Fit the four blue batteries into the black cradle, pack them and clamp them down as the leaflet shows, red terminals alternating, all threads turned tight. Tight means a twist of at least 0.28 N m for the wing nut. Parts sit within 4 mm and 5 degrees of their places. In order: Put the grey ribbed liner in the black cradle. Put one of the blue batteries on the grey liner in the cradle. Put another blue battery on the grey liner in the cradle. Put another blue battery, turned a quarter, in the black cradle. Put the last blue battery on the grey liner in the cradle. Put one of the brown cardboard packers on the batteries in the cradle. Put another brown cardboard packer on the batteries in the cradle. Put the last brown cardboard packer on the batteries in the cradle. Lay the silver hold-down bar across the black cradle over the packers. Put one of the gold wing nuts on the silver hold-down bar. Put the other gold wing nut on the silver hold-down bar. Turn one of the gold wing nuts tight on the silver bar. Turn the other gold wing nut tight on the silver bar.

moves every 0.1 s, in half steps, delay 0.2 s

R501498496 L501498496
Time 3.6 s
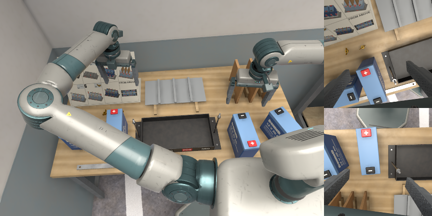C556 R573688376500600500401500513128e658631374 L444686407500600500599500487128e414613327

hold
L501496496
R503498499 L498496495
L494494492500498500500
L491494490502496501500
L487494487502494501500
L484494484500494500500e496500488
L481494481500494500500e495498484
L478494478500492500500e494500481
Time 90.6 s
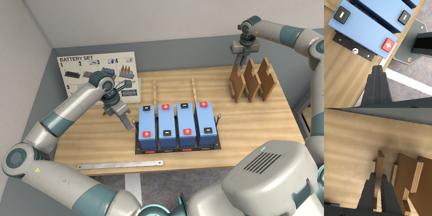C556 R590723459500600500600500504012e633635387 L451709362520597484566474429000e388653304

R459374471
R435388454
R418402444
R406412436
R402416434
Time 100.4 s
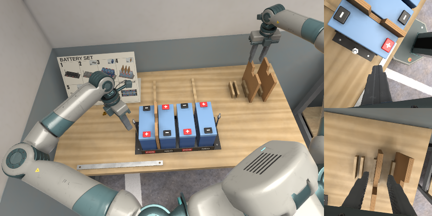C556 R610713460500600500600500505042e644633382 L451709362520597484566474429000e388653304

R503556497
R501562496500500500490
R501554496e490526509
R501538498
R501520498
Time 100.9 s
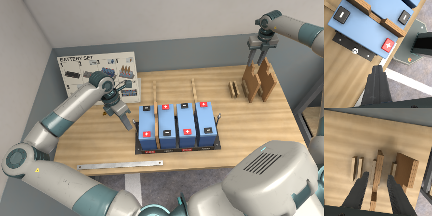C556 R610723460500600499600500505032e644638383 L451709362520597484566474429000e388653304

hold
hold
hold
R501498498500500500476
hold
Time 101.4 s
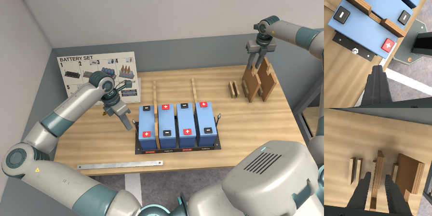C556 R610727460500600500600500505032e643639384 L451709362520597484566474429000e388653304

hold
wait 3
R499478496502500501505
R499454496
R499418496
R494392494
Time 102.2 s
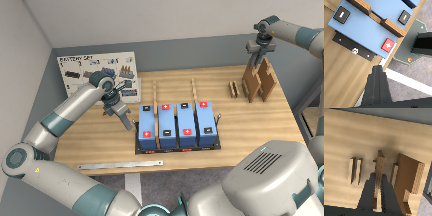C556 R610726460500600500600500505012e644637383 L451709362520597484566474429000e388653304

R479380482
R458382469498502499500
R432396451e479436488
R413412440498500499500
R401424432
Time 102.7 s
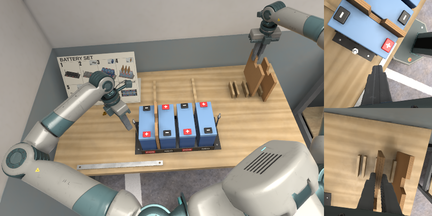C556 R606704457500600500600500504012e644626380 L452709362520597484566474429000e388653304

R398430429
R398434429
R396434428
R396434428
R396434426e450448491
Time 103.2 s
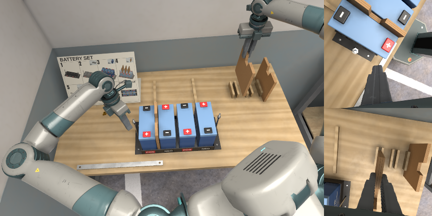C556 R585689444500600500600500504012e639614377 L451709362520597484566474429000e388653304

R396434426
R395438426
R393446425
R391458424
R387474423
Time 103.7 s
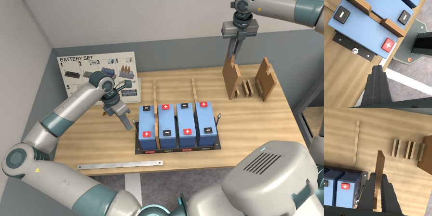C556 R563676429500600500600500504012e628603375 L451709362520597484566474429000e388653304

R387486423e423472497
R386496420
R386504420
R386510420
R386512420
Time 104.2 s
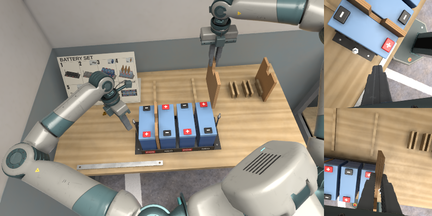C556 R539672413500600500600500504012e613597374 L451709362520597484566474429000e388653304

R386512420
R388514421
R393520425e402496489
R403530431
R430536451
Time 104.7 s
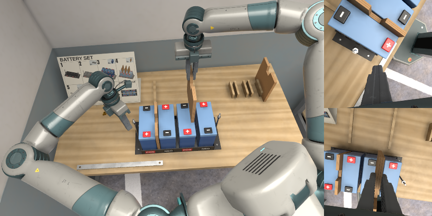C556 R515675397501600500600499504012e593594372 L451709362520597484566474429000e388653304

R460540469
R484528486
hold
hold
hold
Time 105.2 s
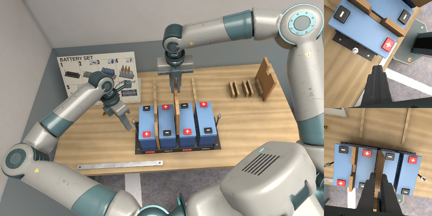C556 R503682389500600500600500504012e585596372 L451709362520597484566474429000e388653304

hold
R503504499
R503510499
R503518499
R503520499
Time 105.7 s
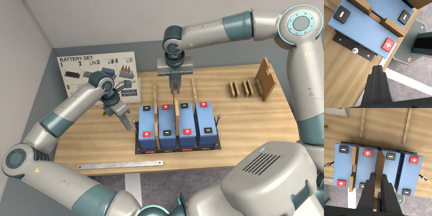C556 R503683389500600500600500504012e584596372 L451709362520597484566474429000e388653304

R503528499
R503538499
R503562497
R503584497
R503602499
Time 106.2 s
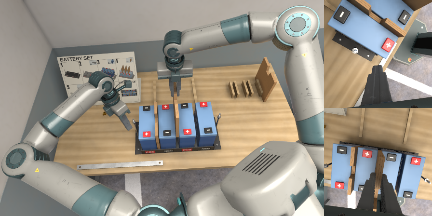C556 R502689389500600500600500504012e583599374 L451709362520597484566474429000e388653304

R503606499500500500500
R503596497
R503578497
R503558497
R503544497
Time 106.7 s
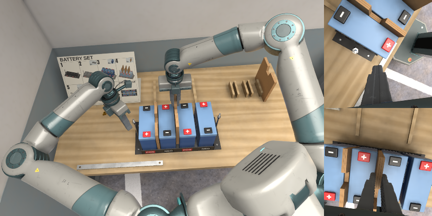C556 R503709389500600499600500504012e580609379 L451709362520597484566474429000e388653304

R503536497
R503534499
R503532499
R503528499
R503518499
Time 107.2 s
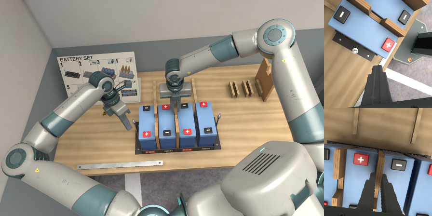C556 R503719389500600500600500504012e578613381 L451709362520597484566474429000e388653304

hold
hold
hold
hold
hold
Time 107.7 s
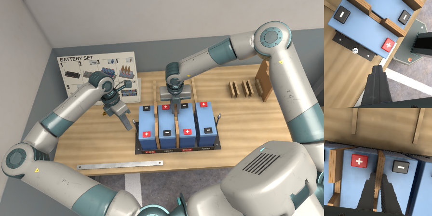C556 R503722389500600500600500504012e578615381 L451709362520597484566474429000e388653304

R503498499500500500516
R503496499
hold
R503490499
R503476499e498486493
R504454499e505476491
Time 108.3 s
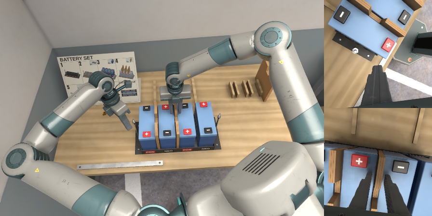C556 R503722389500600499600500504028e578615381 L451709362520597484566474429000e388653304

R517428506
R535412514
R567426534
R593452549
R613480560
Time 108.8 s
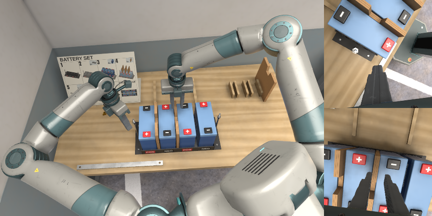C556 R507709392500600500600500504028e585607379 L451709362520597484565474429000e388653304

R621496565
R623504566
R623506566500500500503e597516506
R624506564
R624506564
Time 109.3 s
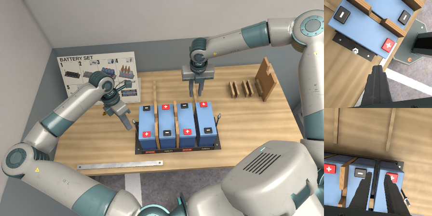C556 R531707405500600499600500504031e607608381 L451709362520597484566474429000e388653304

R623506566
R625506566
R623506566e588538496
R623506566501500498503
R623506566e582552496
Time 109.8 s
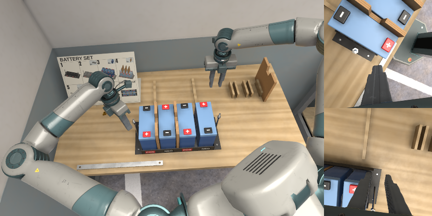C556 R556709420500600499600500504031e627613380 L451709362520597484566474429000e388653304

R623506566e580556494
R625508566e572554493
R625508566e558540490
R623506566
R621506565502500501503
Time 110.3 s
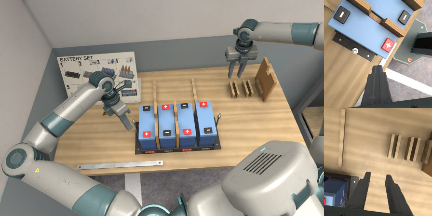C556 R582710434500600499600500504034e644623379 L451709362520597484566474429000e388653304

R621506565
R623506566
R623506566
R621506565501500498503
R616506561
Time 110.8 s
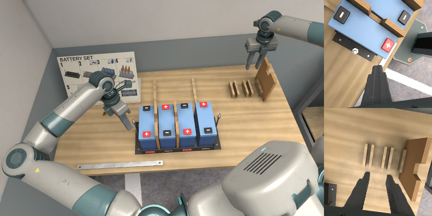C556 R607712448499600499600501504037e652629377 L451709362520597484566474429000e388653304

R609504557e489526513
R588504545
R565502533
R536500519
hold
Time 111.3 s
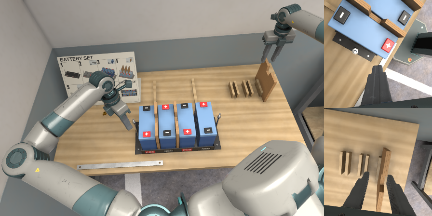C556 R628713460500600499600501505040e652635378 L452709362520597484566474429000e388653304

hold
R501498498
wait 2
R501514498
R501530496
R501550496
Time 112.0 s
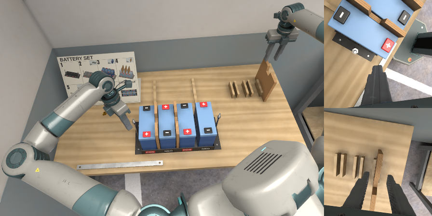C556 R630714461500600500600500505040e652635379 L452709362520597484566474429000e388653304

R503562497502502501492
R503558499
R501548496
R499528497
hold
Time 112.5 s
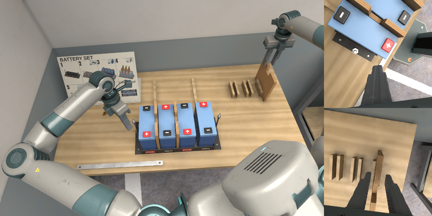C556 R630724461500600500600500504032e653641380 L452709362520597484566474429000e388653304

hold
R501498498
R501498498500500500476
hold
hold
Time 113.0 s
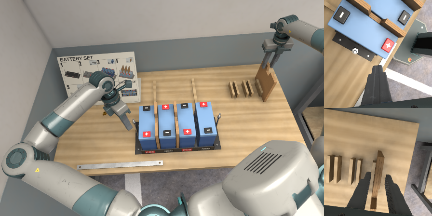C556 R630727461500600500600500504032e653642380 L452709362520597484566474429000e388653304

hold
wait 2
R501478496500500500505
R501454496
R499420496
R494396492
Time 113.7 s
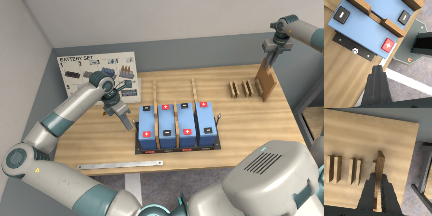C556 R630726461500600500600500504012e653641379 L452709362520597484566474429000e388653304

R477384481
R456386468e492436487
R432402451
R413418438
R401434430
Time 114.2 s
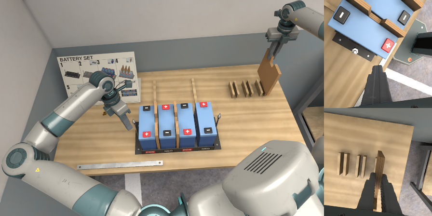C556 R626705458500600501600500504012e654629376 L452709362520597484566474429000e388653304

R396440426
R395444426
R395444426e477456494
R395446426e470452494
R393444425
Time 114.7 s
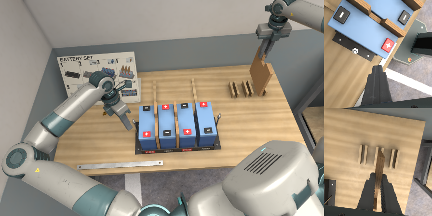C556 R606692444500600501600500504012e653619372 L452709362520597484566474429000e388653304

R395446426
R395446424
R395446426
R395446426e445454500
R393452423e439454500
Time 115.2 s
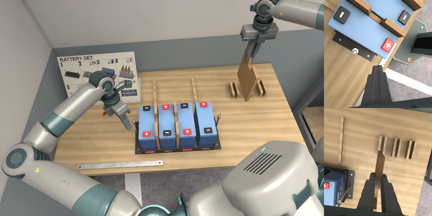C556 R583681429500600501600500504012e646608371 L451709362520597484566474429000e388653304

R391458422500498500500e434456501
R390470422e431462504
R390482422e427466504
R390492422
R388500421
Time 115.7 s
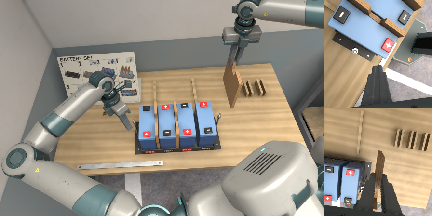C556 R560672414501600501600499504012e633599371 L451709362520597484566474429000e388653304

R388506419
R390514422
R398528427
R412542436e420498511
R440548454e439506511
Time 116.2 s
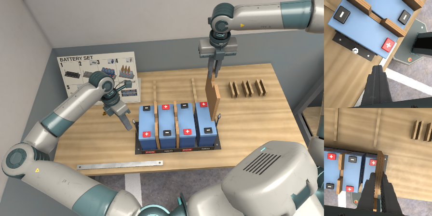C556 R537674398501600501600499504012e615594372 L451709362520597484566474429000e388653304

R466544471
R486530487
hold
hold
hold
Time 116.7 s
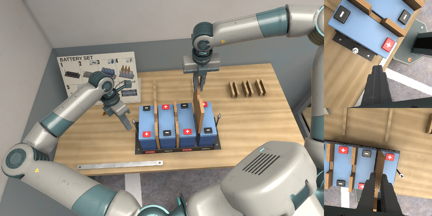C556 R526682390501600500600499504012e607595373 L451709362520597484566474429000e388653304

hold
R504502499
R508508501
R508514501499500502500
R506520500
R504534499
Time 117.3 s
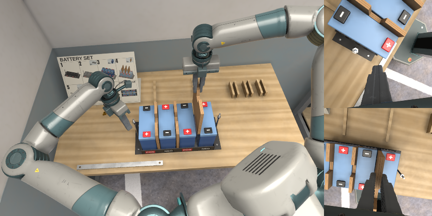C556 R526683390500600500600500505012e608596374 L451709362520597484566474429000e388653304

R503550499
R503572499
R503590497
R503602497
R505600498
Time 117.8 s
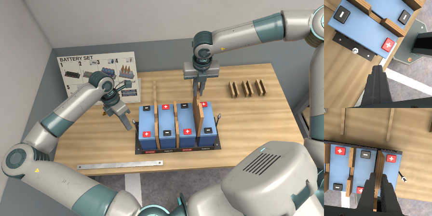C556 R527693391500600500600500504012e607601377 L451709362520597484566474429000e388653304

R505586498e478540522
R505568498
R505550498
R505538498
R504534499
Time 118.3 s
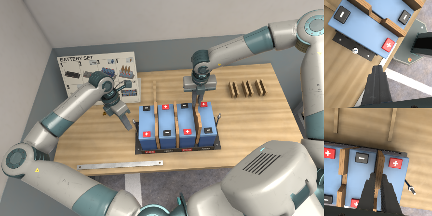C556 R527712390499600500600501504012e604609381 L451709362520597484566474429000e388653304

R504532499
R504530499
R504526499
R505518498
hold
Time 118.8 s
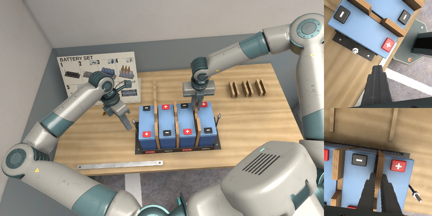C556 R526719390499600500600501504012e602612383 L451709362520597484566474429000e388653304

hold
hold
hold
R506496500501500498516 L498500489504510501500
L491504478508520503500
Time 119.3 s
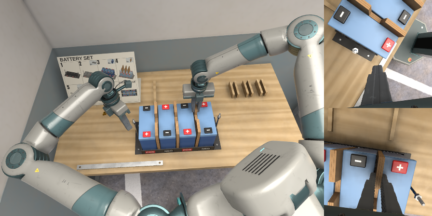C556 R526721390499600500600501504012e602613384 L451709362520597484566474429000e388653304

R503492499 L483516464513530505500
R501490498 L478534459515534505510
R501474498 L476556454514538507500
R502456501 L476574454514540507517
R509430511 L478588454514542507500
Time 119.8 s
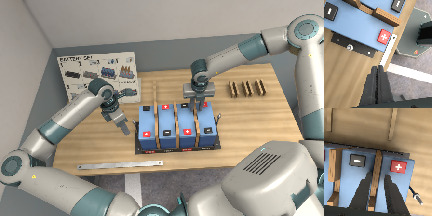C556 R527720390500600500600500504028e602612383 L447714355515598488551482416010e385655297

R518414527 L478594454514542509508
R535424559 L478596452514542509500e487532451
R549448585500500500503 L476598454513540511509e486528449
R561478606 L477596456511540510500
R566494616498500499503 L478592459509538510515
